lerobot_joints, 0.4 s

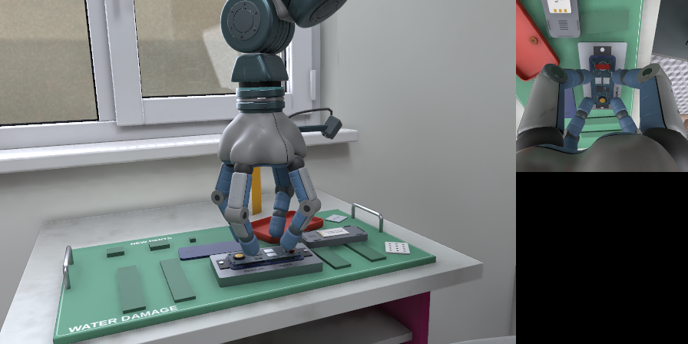R joints 27 -83 14 110 -1 56 -89, 405 222 57, 0 1 -100, -82 57 1, 48, tips 0 -34 158, 33 0 157, 0 34 158, -34 0 158. Torso joints 404. Camera -116 274 246, 98 -9 -20, -10 -99 -3
{"j1.pos": 27.1, "j2.pos": -83.3, "j3.pos": 14.2, "j4.pos": 109.9, "j5.pos": -0.7, "j6.pos": 55.7, "j7.pos": -88.7, "grip.pos": 30, "thumb_x.pos": 0.0, "thumb_y.pos": -33.6, "thumb_z.pos": 157.7, "index_x.pos": 33.5, "index_y.pos": 0.0, "index_z.pos": 157.2, "middle_x.pos": 0.0, "middle_y.pos": 33.6, "middle_z.pos": 157.6, "ring_x.pos": -33.7, "ring_y.pos": 0.0, "ring_z.pos": 157.7, "t1.pos": 403.5}

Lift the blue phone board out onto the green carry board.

{"j1.pos": 27.3, "j2.pos": -83.5, "j3.pos": 15.3, "j4.pos": 111.0, "j5.pos": -0.6, "j6.pos": 53.5, "j7.pos": -88.6, "grip.pos": 30, "thumb_x.pos": 0.0, "thumb_y.pos": -33.9, "thumb_z.pos": 157.5, "index_x.pos": 34.0, "index_y.pos": 0.0, "index_z.pos": 157.7, "middle_x.pos": 0.0, "middle_y.pos": 33.8, "middle_z.pos": 157.5, "ring_x.pos": -34.7, "ring_y.pos": 0.0, "ring_z.pos": 157.4, "t1.pos": 403.5}
